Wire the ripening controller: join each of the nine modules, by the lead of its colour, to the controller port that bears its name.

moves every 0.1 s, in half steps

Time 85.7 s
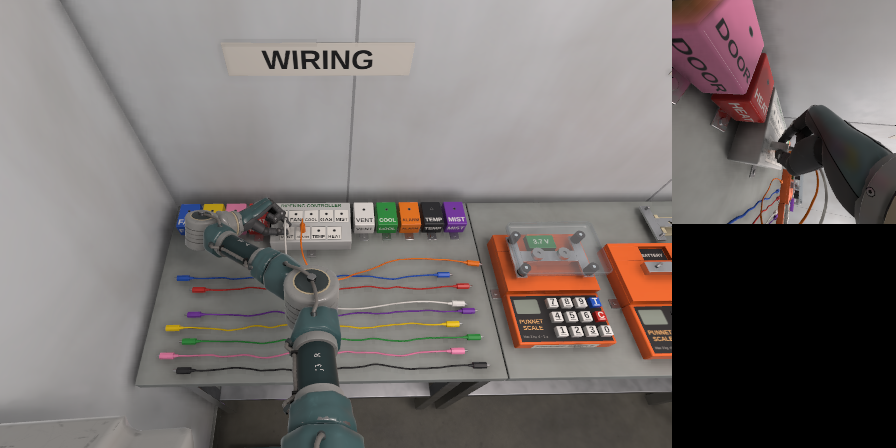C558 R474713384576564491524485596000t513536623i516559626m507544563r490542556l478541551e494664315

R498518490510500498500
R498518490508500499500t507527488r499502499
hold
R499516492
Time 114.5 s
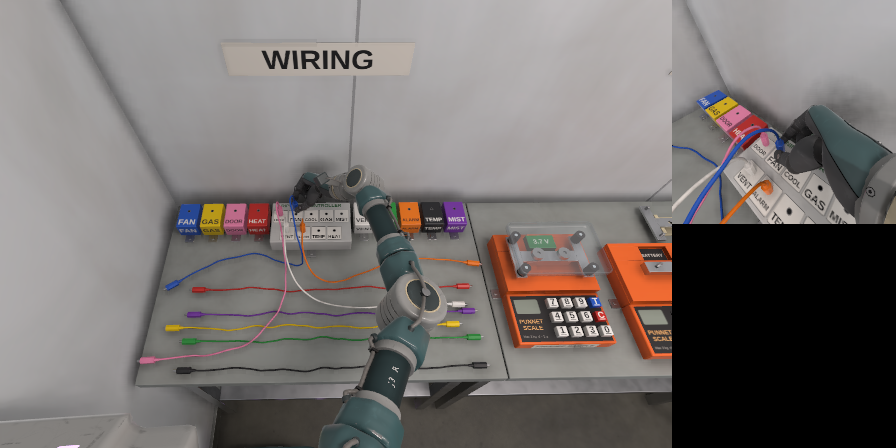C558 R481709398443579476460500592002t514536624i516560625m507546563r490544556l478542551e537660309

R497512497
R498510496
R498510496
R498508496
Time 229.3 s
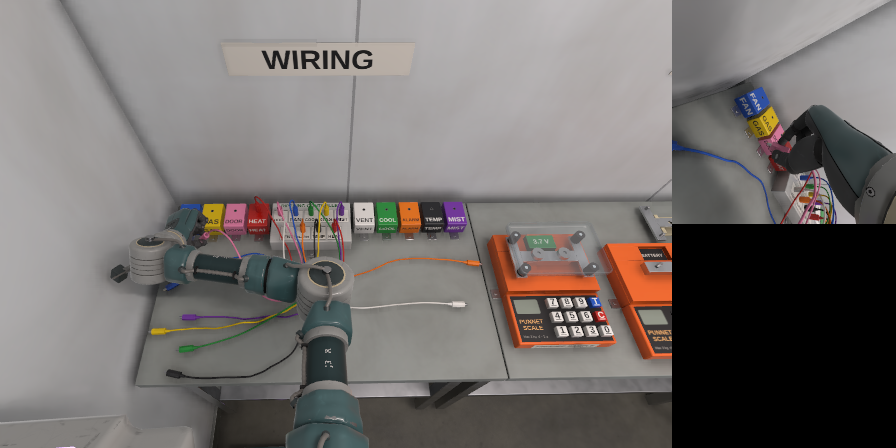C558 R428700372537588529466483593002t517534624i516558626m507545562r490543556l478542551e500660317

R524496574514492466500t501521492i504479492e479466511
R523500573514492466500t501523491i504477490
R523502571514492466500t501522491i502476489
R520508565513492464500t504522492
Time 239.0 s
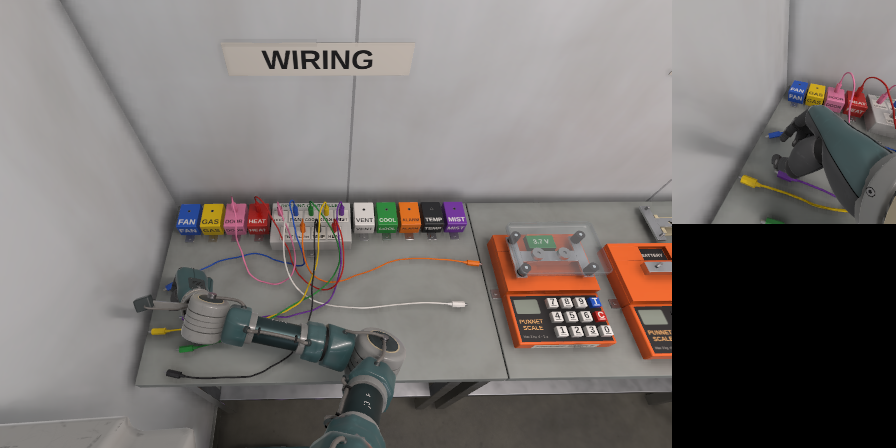C558 R416707331441580499496499600013t515527625i515567626m507543574r490540566l479539560e524690295

R484538420495504515500
R482538436
R481534460
R484528476
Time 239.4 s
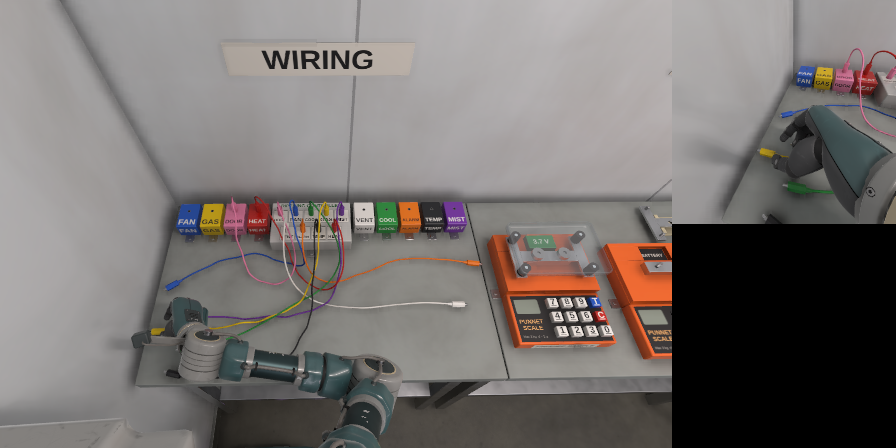C558 R412715320437578498497500600013t515527625i515567626m507543574r490540566l479539560e523698285

R492516490
R496506495
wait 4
R497500499
hold
R497500499
hold
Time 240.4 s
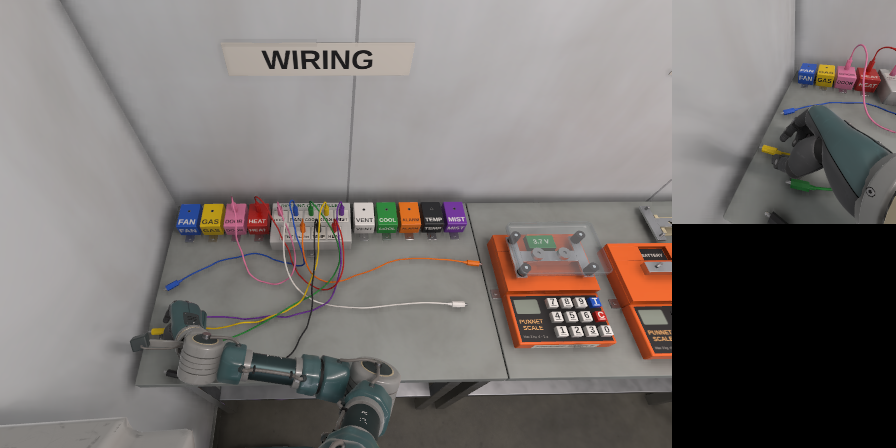C558 R411716319437578498497500600013t515527625i515567626m507543574r490540566l479539560e522700284

hold
R484514502
R471530508500498500500
R466540505
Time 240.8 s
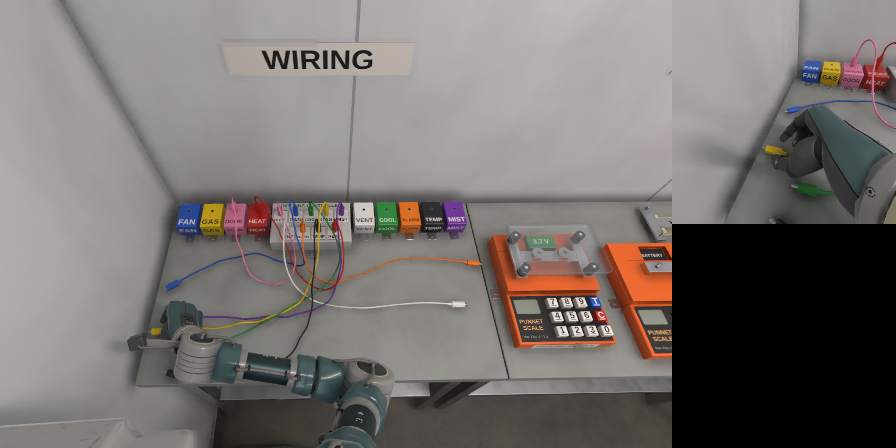C558 R408720320437578497496500600013t515527625i515567626m507543574r490540566l479539560e520700284

R471540503e481508497
R480534499501500502500
R489528500
R495516498
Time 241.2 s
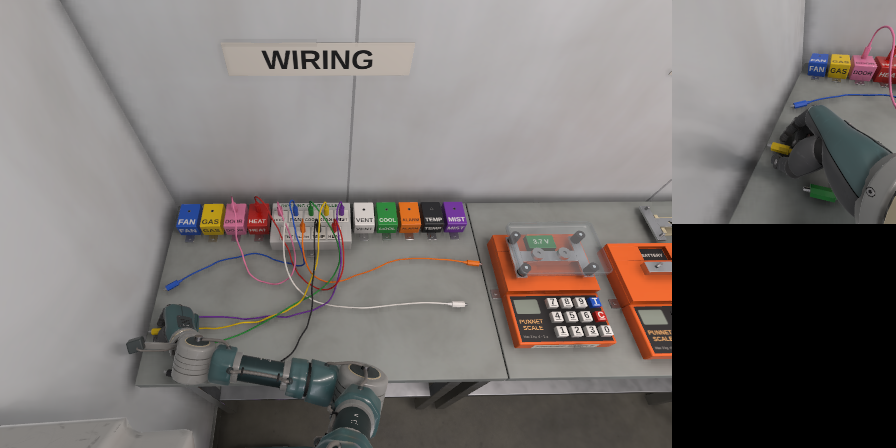C558 R404726321436577498496500600012t516527625i515566626m507543574r490540566l479539560e517702283

hold
hold
R499504498t498504500i500494500
R499502498t499505500
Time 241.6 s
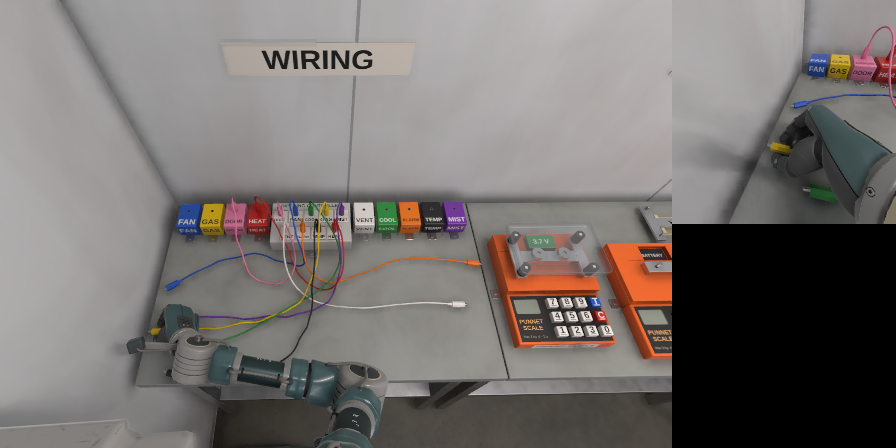C558 R404726321436577498496500600010t516529625i516564626m507543574r490540566l479539560e517702283

Rt499505500i500492500
R498502496t499505500i501492500
Rt499505500i501492500
Rt499502499i500495498
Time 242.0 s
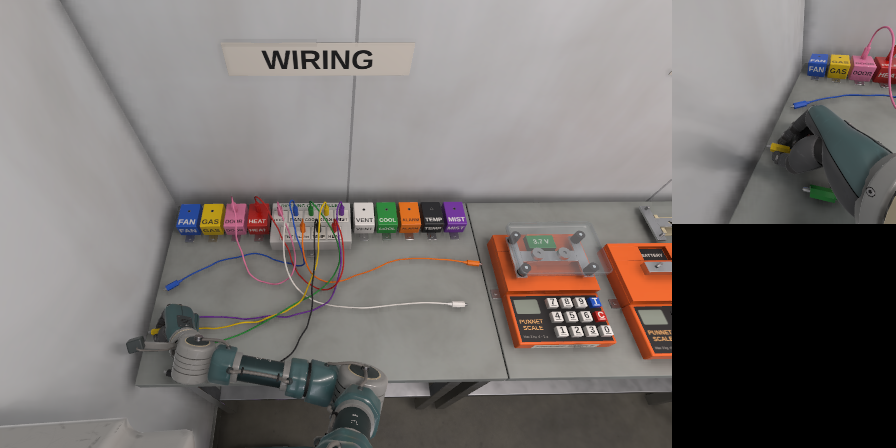C558 R404726321436577498496500600003t516533625i516559627m507543574r490540566l479539560e517702283

Rt500510496i502488495m500500499r500500499l500500499
Rt501518493i504480491m500500497r500500497l501500497
Rt501524491i504476490
Rm500500497r500500497l501500497
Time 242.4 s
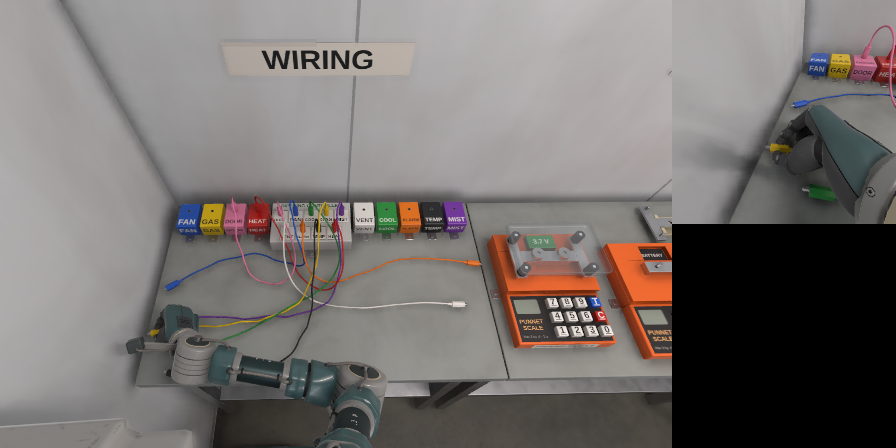C558 R404726321436577497496500600001t516533624i519557626m507543571r490540563l479539557e516702283

Rt502523491m500500497r500500497
Rm500500497r500500497l500500498
Ri502477489m500500497r500500497l500500498
R499498498
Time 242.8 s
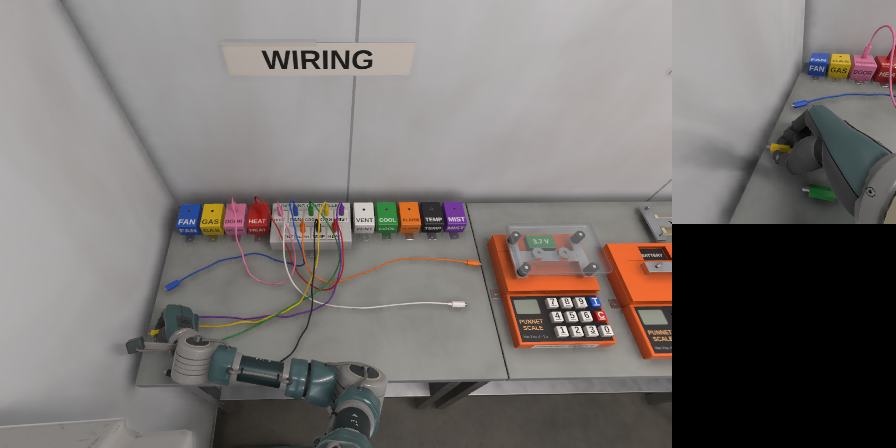C558 R404726321436577497496500600001t516534624i517557626m507544567r490540560l479539554e516702283

R497494499t503522492m500500497r500501497l500501498
R497488499t503519494i504480492m500500497l500501498
R498482501t502512496i502487495m500500497l500501498
R500476506t502510497i498489496m500501498r499501499
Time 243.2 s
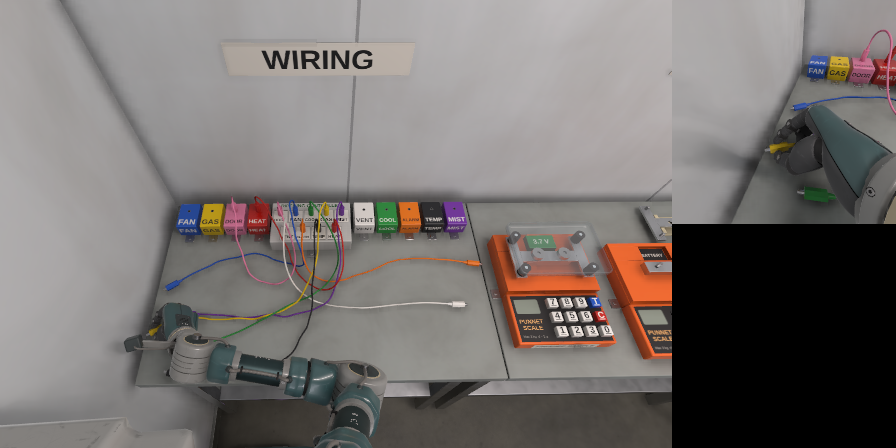C558 R404724321437577497496500600001t514534624i521557626m507544564r490541557l479541552e516702283

R501472517501498497500t505510497i493489495l500501499
R500458543505496491500t506511497i499489496m500501499r500501499e493466546
R502448568510494483500i501490496r500501499l500501499e487448568
R504448585514490475500t502513496i502489496r500502499e484436576
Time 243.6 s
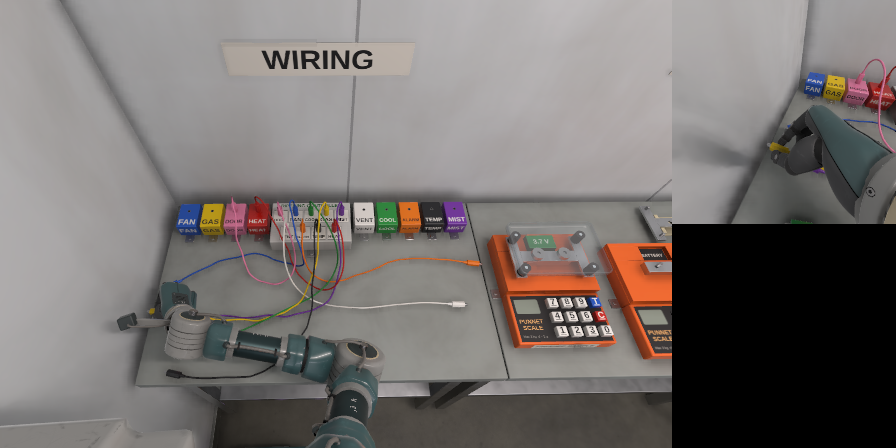C558 R405715332444583499492496600003t519533624i516557626m507545563r490542556l478542551e515695292

R507458590513488469500t500512497i502490497e479432571
R506464593515488468500t499511497e478430563
R505468591517488467500t499512497i502488496e477432555
R509472589517488467500e477434548
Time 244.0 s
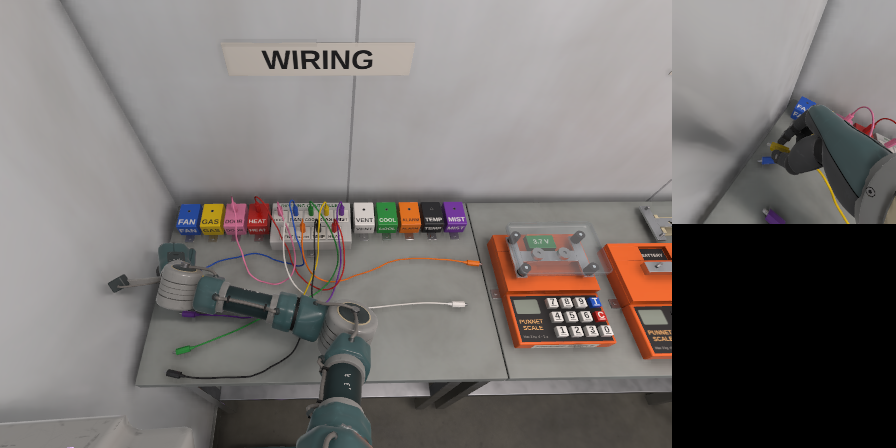C558 R408708352464593505482488598003t518534625i516558626m507545563r490543556l478542551e511681306

R510474587517488467500t500511496e474438543
R511478584517488467500t500514495i502485494e474442537
R509478581518488469500t500516494i502483493e472444531
R510480576517488467500t500518493i503481492
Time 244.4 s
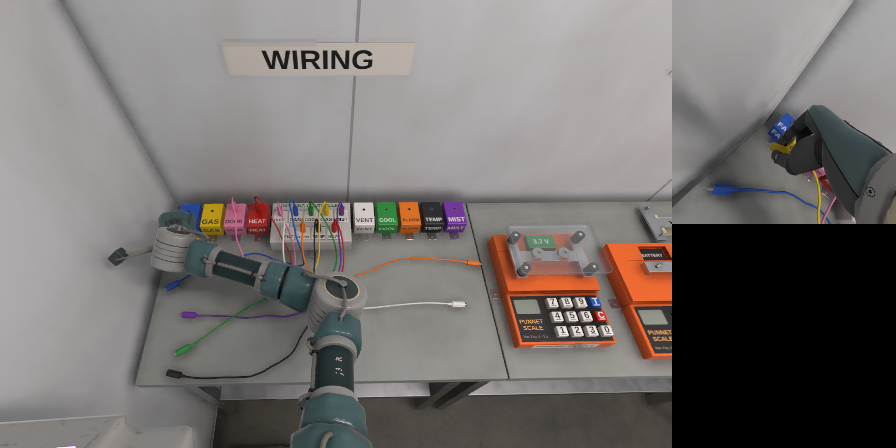C558 R412704371486598514469483594002t518534624i516557626m507545563r490543556l478542551e505669314

R510482572519488466500t501521492i504479491
R510486567519488466500t500523491i504477490
R511488563517488467500
R512488556517488467500
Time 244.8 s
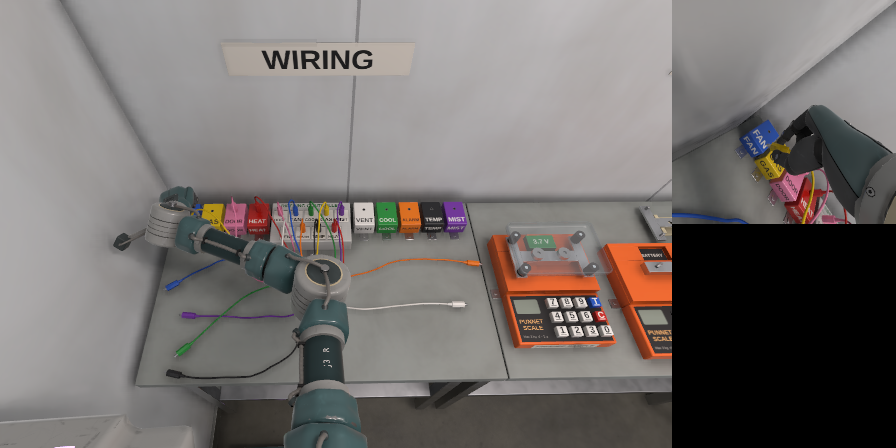C558 R414702384506597524458481589002t518534624i518557626m507545563r490543556l478542551e498659317

R512490549519488466500
R510492541519488466500
R511496537519488466500t503520493i502479491e472472505
R510498530519486466500t502513496i500485494
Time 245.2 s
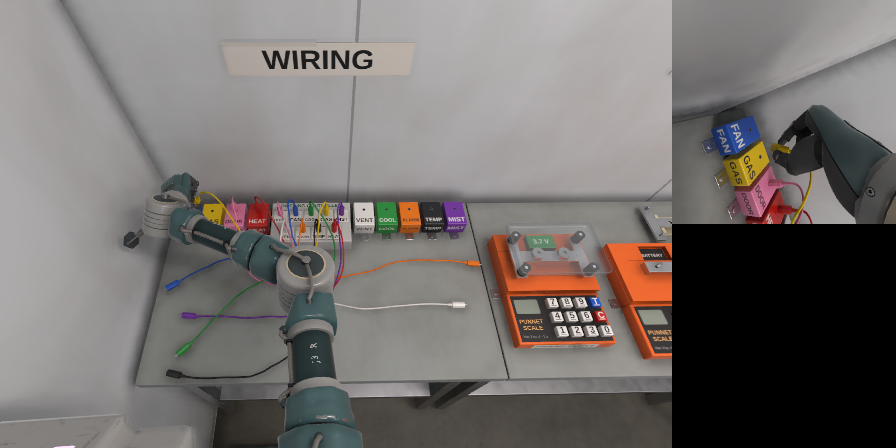C558 R418700396529588539444482581002t517534624i516557626m507545563r490543556l478542551e492653319

R510500524517486467500t501510497i501489496
R509506516517488467500
R510510509519488466500
R508520503519488466500e484522492
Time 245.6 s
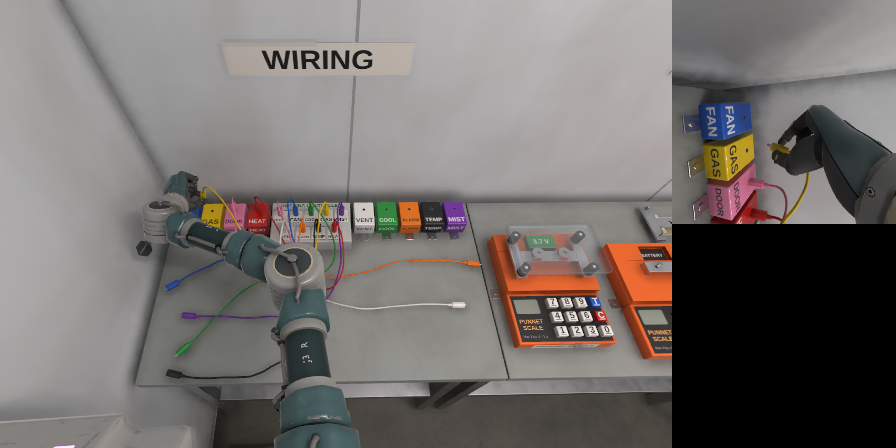C558 R421701400544573552433488573003t517533624i516557626m507545563r490543556l478542551e489652319

R506528500515488468500e485530489
R504534498511492478500t500512497i502488496e486538486
R503530501506496489500t500511497i502489496e488534487
R502520499e492524490
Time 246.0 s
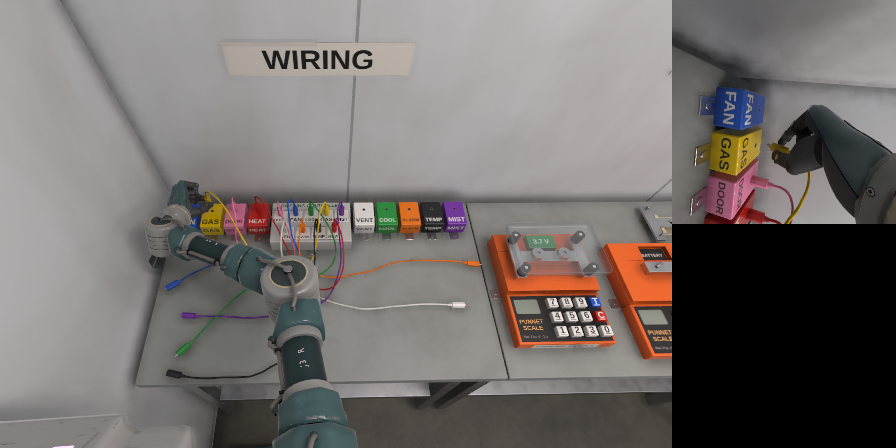C558 R422707400551563559428493569003t517533625i516557626m507545563r490543556l478542551e486658316

hold
hold
hold
hold
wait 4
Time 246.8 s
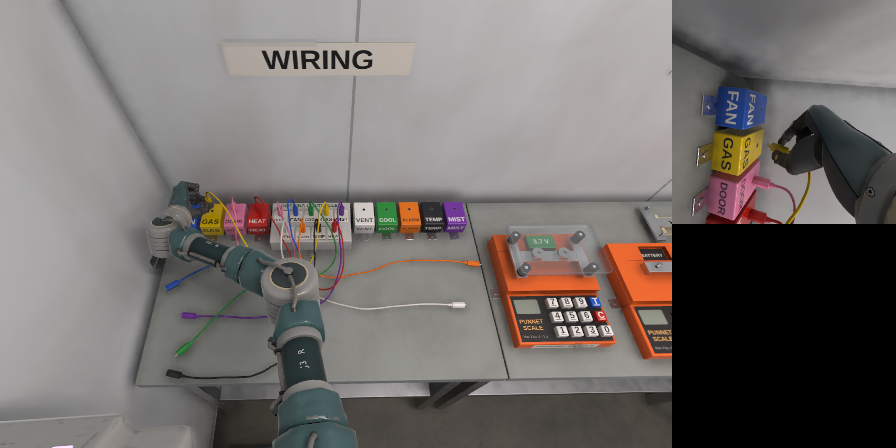C558 R422707400551563559428493569003t517533625i516557626m507545563r490543556l478542551e486659316

R500504496497500493500
R500508494493500488500
R498510494493500488500t499511496
R498510494496500491500
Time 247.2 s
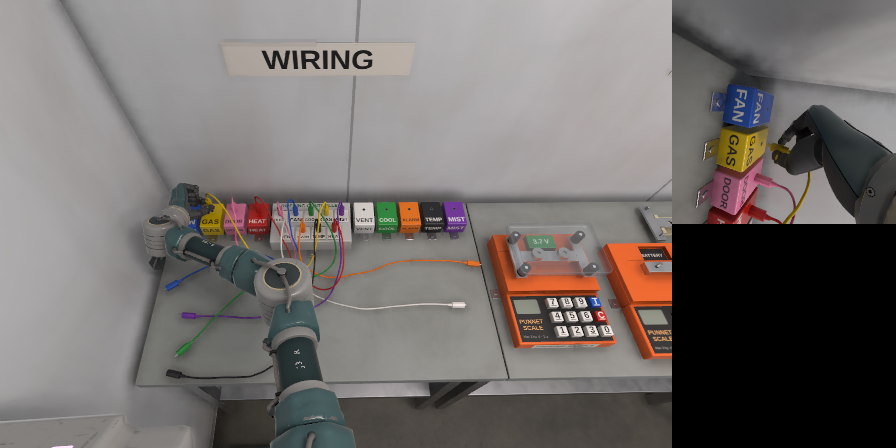C558 R422709400555561556428501569003t517533624i516557626m507545563r490543556l478542551e483659316

R498510496
R501510497499500498500
R501512497
R501512497
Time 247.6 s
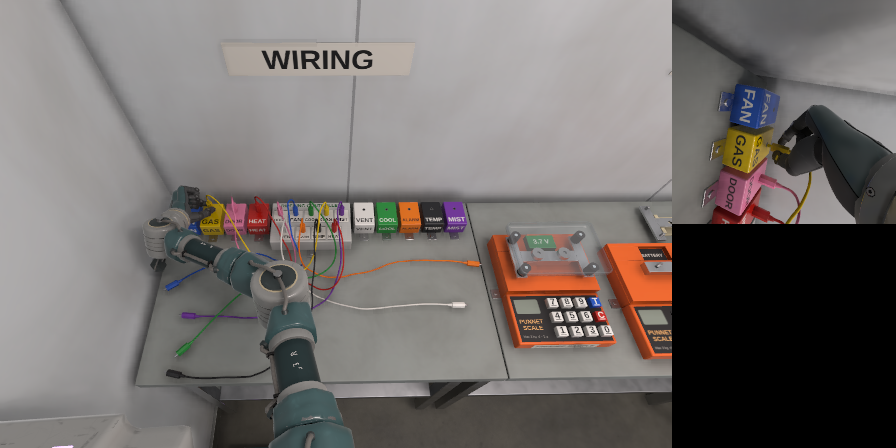C558 R422712400556561556428502569003t517533624i516558626m507545563r490543556l478542551e482660315

hold
hold
Rt500513496i502486495
Rt501515495i503484494
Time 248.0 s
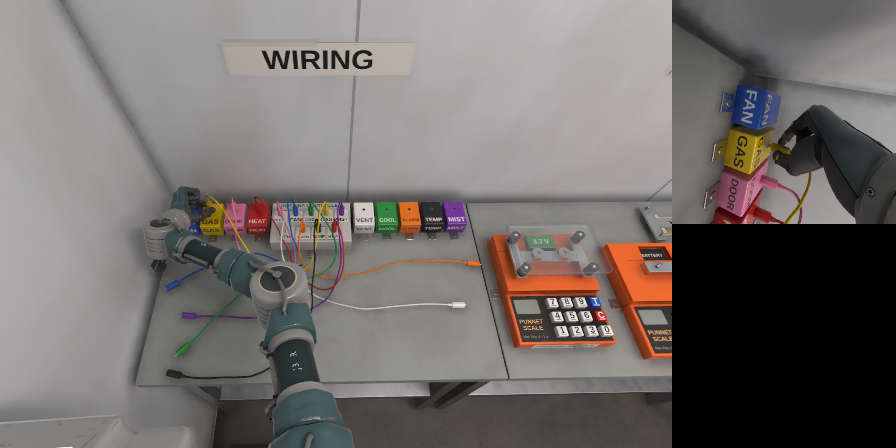C558 R422712400556561556428502569003t516533624i516558626m507545563r490543556l478542551e482660315

Rt501518494i503481493
R501504497t501521493i504479492
R501508497501500502500t502523492i505477490
R503510497502500504500t502522492
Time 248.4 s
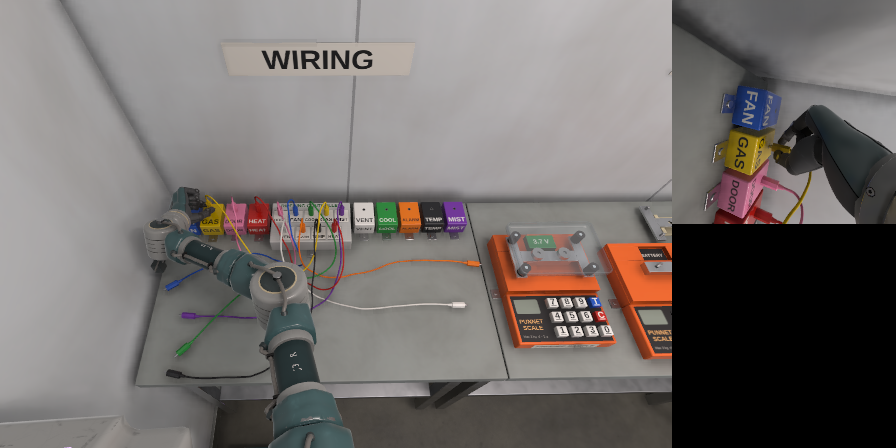C558 R422712400555561557428501569002t515535624i516558626m507545563r490543556l478542551e482661315

R505510496502500506500i504476489
R505510496
hold
hold
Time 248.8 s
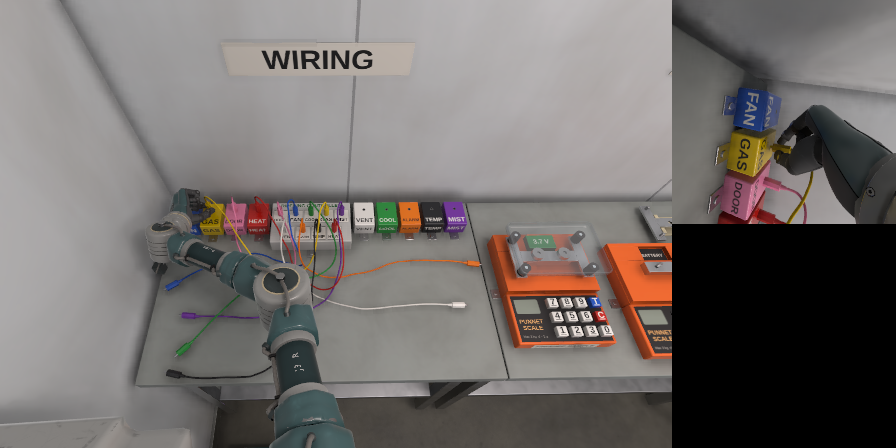C558 R422713399554561558428498569001t514535624i517558626m507545563r490543556l478542551e483662315

R508508499499502503500
R510510498499502507500t505521492
hold
R508510499
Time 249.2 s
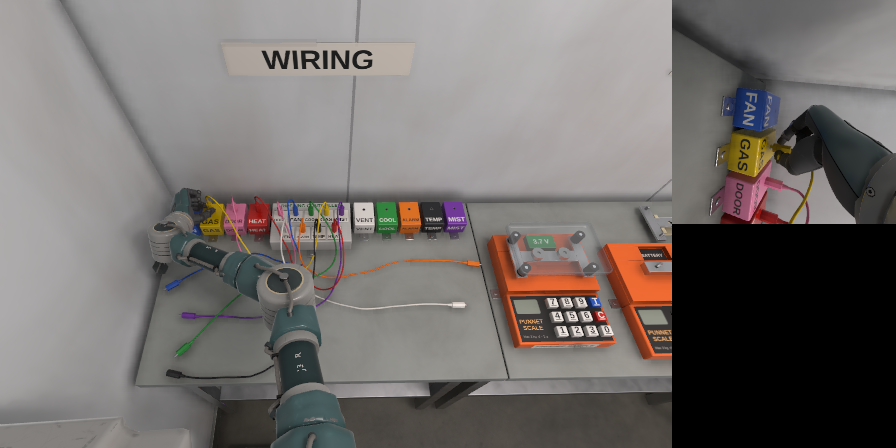C558 R422713399552563558428496569001t514535624i517558626m507545563r490543556l478542551e484662315

hold
Rt506521492
R506508498t505516495i502482493
R504506498t501506498i500494498
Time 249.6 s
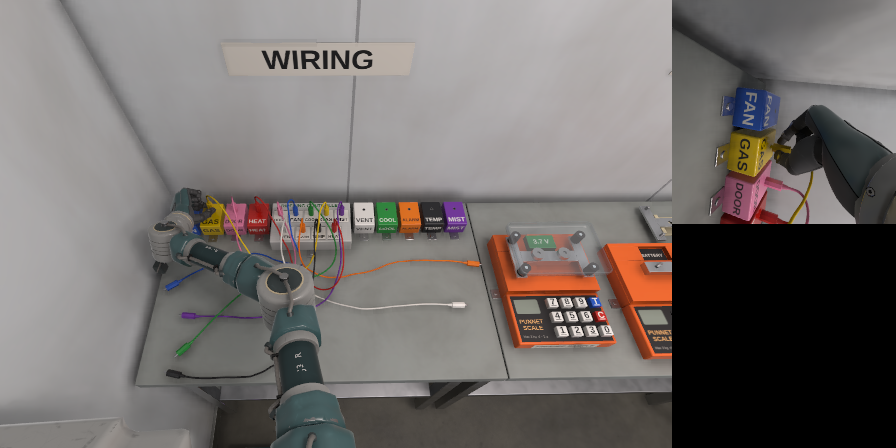C558 R422713399552563558428496569002t514535624i517558626m507545563r490543556l478542551e484662315

R501502497t500499500i500501500
R501500497t500499500i500501500
R501496497498500501500t501498500i501501500
R502492499495500504500t500498500i500501500
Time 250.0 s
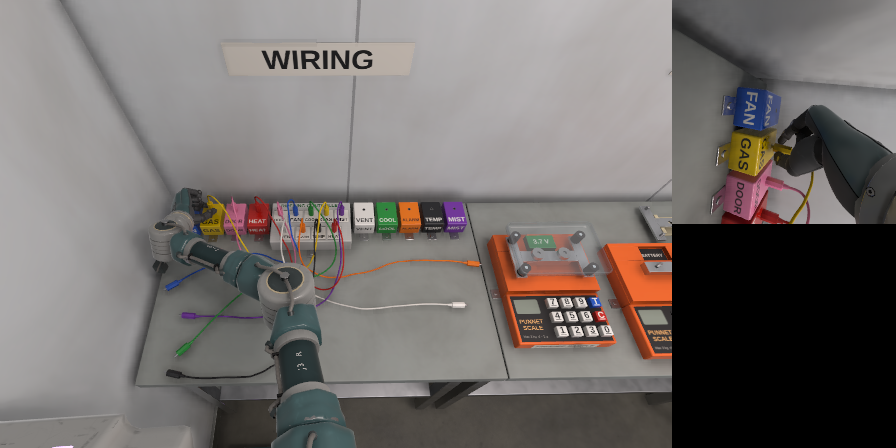C558 R423713399552564556428497570005t514533624i517561626m507545563r490543556l478542551e484662315

R503490501490500506500t500495500i499506499m500500502r500499501l500499501
R503490503488500507500t501495500i499505499m500499506r500499502
R506492504488498507500t501498500i499503499m500498507r500498506l501498505
R503494503492500506500m500499507r500499504l501499504
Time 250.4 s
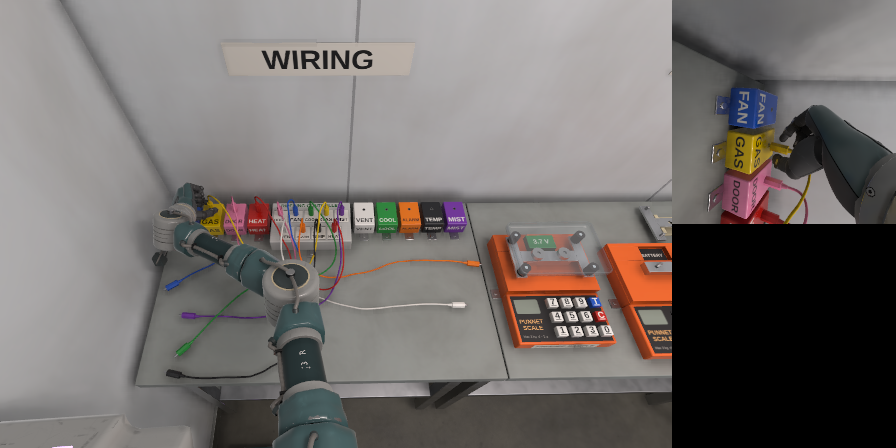C558 R423712400548571551428499569011t514528624i516565625m507543569r490541560l478540554e486660316

Rm499500505r500499507l501499506
Ri499500500
Rm500500502r500499503l500499503
Rt500502500i499499500m500500502r500500502l500500502
R500500496t500504500i500496500
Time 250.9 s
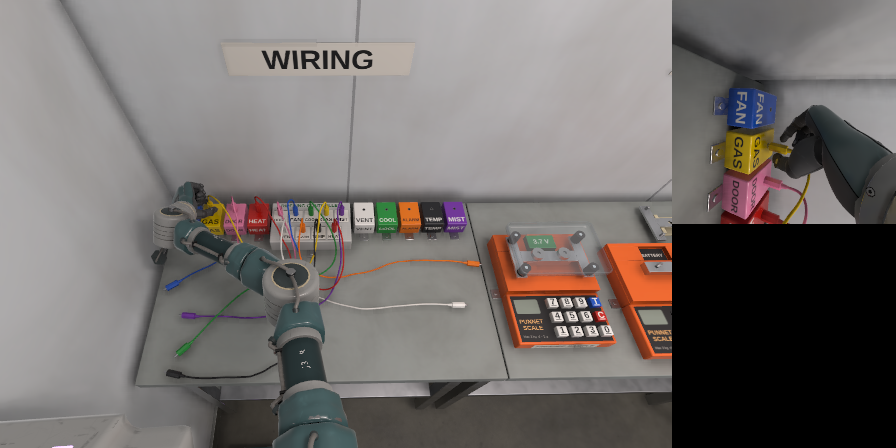C558 R423712400548572550428499570009t515530624i515565625m506543574r490540566l478539559e486660316

hold
Rt500503500i500495500
R501498497t500503500i500495500
Rt500498500i500495500
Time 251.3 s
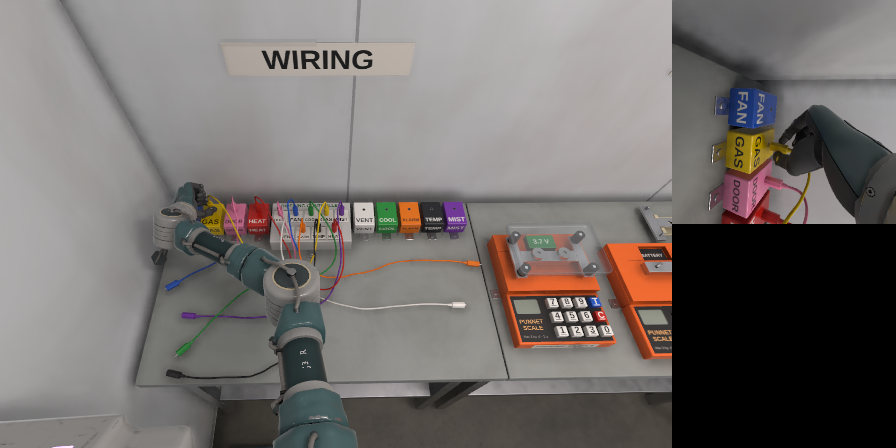C558 R423712400548572550428499570004t515533624i515560626m506543574r490541566l479539560e486660316

Rt501504499i501494498
Rt502518494i503483493m500500497r500500497l500500498
Rt503530488i505474487l501500497
Rt504533485i506472485m500500497r500500497
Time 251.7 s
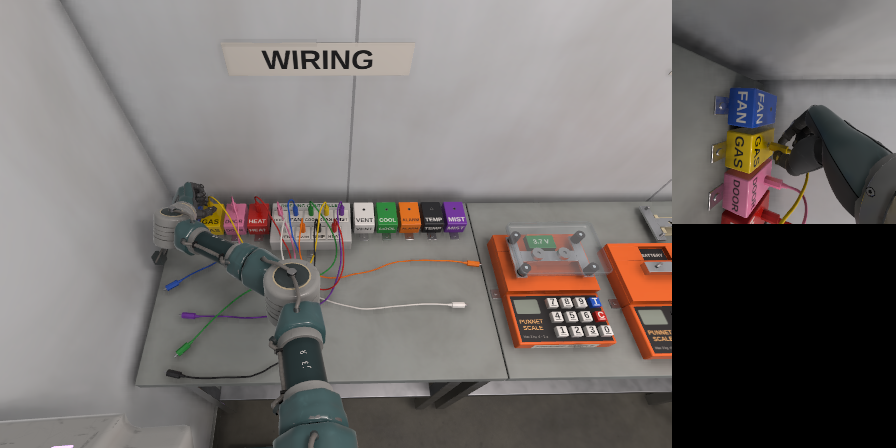C558 R423712400548572550428499570001t515534624i516558625m506543572r490541564l479539558e486660316

Ri506471485m500500497r500500497l501501497
Rm500500497r500500497
Rm500500497r500500497l500500498
Rm500500497r500500497l500500498
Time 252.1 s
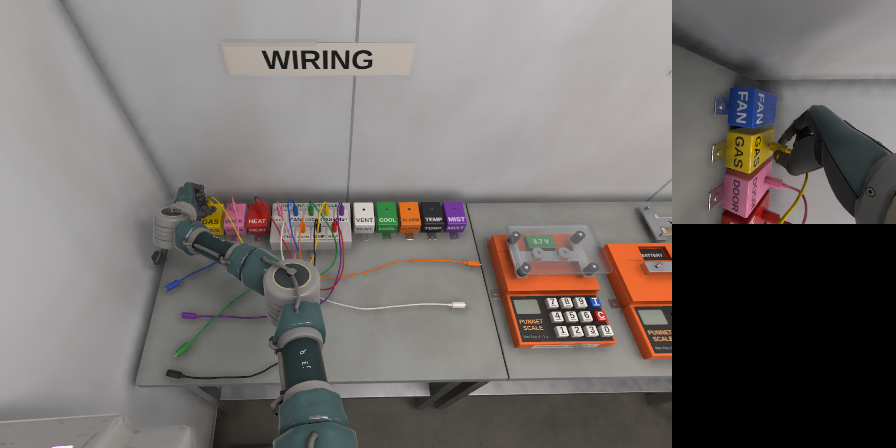C558 R423712400548572550428499570001t515534624i516558625m506544568r490540560l479540555e486660316

Rt503528488i505473487m500500497l500500498
Rt502521492i504481492m500500497r500501497l500501498
Rt501514495i502487495m500500497l500501498
Rt501515495i501484494m500500497l500501498
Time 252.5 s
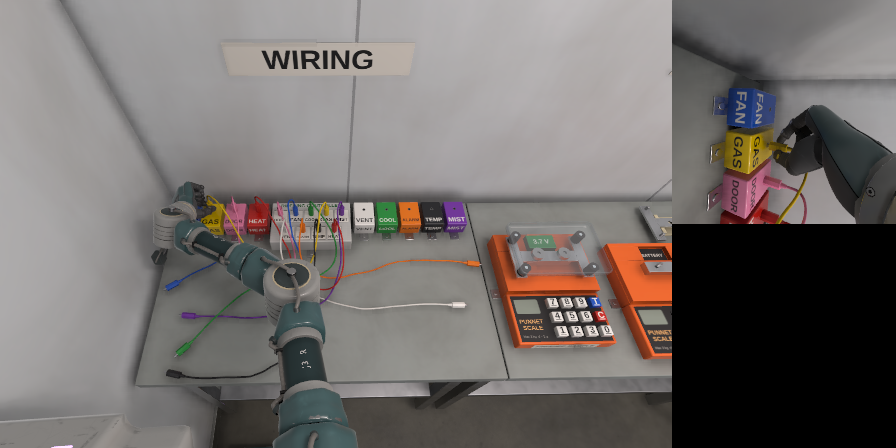C558 R423711400548572550428499570001t516535624i519559626m506544565r490541557l479541552e486660316

Rt501518494i500480492m500501498r499501499
Rt502513496i501485495r499501499l500501499
Rt502514495m500501499
R501500497r500501499
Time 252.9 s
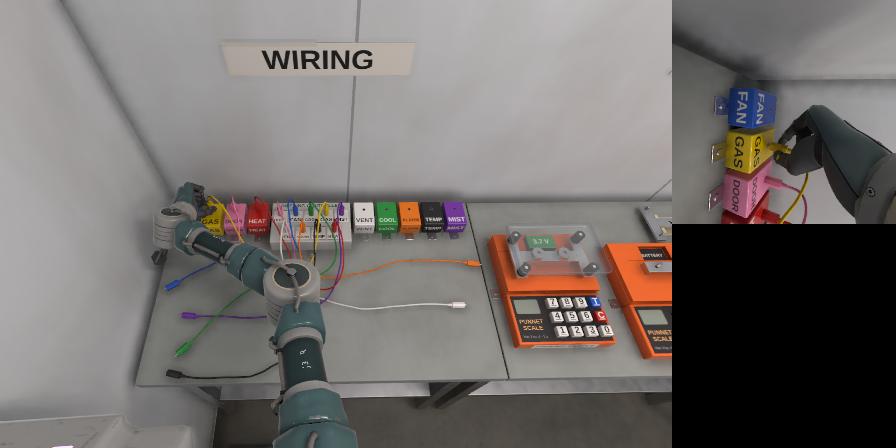C558 R423712400548572550428499570003t515534624i516559625m506545562r490542556l478542551e486660316

Ri503485494
R501500497t503516495i503484494
hold
Rt503520493i503481492
